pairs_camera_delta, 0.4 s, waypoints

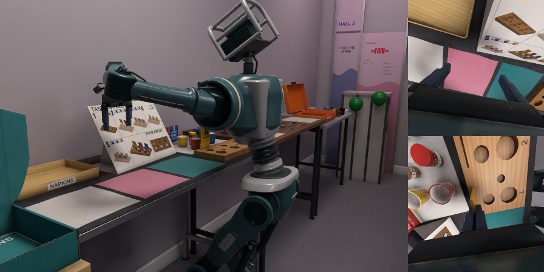R 7 -25 1729, -1 98 18, 81 11 -57, 3. L -333 -43 1365, 0 98 19, 52 -16 84, 110. Base. Camera 1263, 0 -98 -19

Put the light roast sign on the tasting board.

R: position x=+0 y=+5 z=+0 rotation rx=+0.0 ry=-0.3 rz=-0.4 grip=+1 | L: position x=+0 y=+1 z=+0 | base forward=+0 left=+0 turn_left=+0.0
